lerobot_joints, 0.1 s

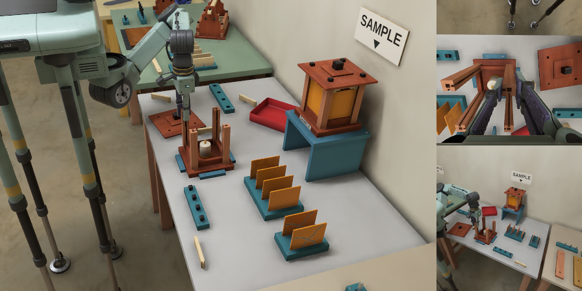R joints -40 112 57 134 -129 -96 -102, 445 -165 168, 1 0 -100, 0 100 0, 21. Torso joints 583. Base. Camera 204 -1265 859, 25 77 -59, 95 -30 2
{"j1.pos": -40.4, "j2.pos": 112.3, "j3.pos": 56.9, "j4.pos": 134.1, "j5.pos": -128.5, "j6.pos": -95.7, "j7.pos": -102.4, "grip.pos": 17, "t1.pos": 583.1, "forward.pos": 0.0, "left.pos": 0.0, "turn_left.pos": 0.0}

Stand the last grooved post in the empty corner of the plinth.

{"j1.pos": -40.1, "j2.pos": 111.4, "j3.pos": 59.4, "j4.pos": 135.6, "j5.pos": -126.3, "j6.pos": -94.1, "j7.pos": -102.8, "grip.pos": 9, "t1.pos": 582.8, "forward.pos": 0.0, "left.pos": 0.1, "turn_left.pos": 0.0}
